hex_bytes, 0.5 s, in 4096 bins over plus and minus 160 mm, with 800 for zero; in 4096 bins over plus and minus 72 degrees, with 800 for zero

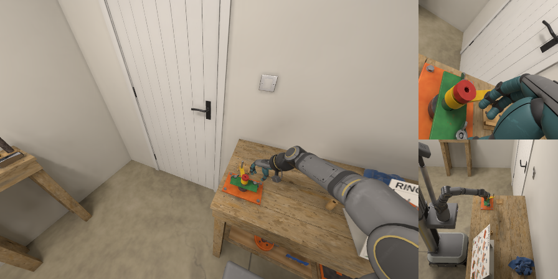R 223 513 412, 0 100 0, -57 0 82, 35, tips 12 15 104, 22 64 106, 4 61 105. Base. Camera 642, 0 60 80, 100 0 0

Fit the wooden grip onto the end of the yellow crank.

44B43D8C680380CAAD7E780380F8017F47FA80180280E7FD800800800
